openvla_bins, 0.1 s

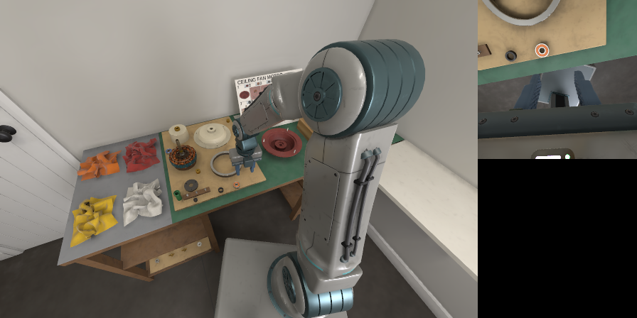R 24 46 711, 1 64 77, 97 -20 16, 48. Base. Camera 717, 0 -64 -77

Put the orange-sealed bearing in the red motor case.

120 135 139 127 126 125 111 128 128 128
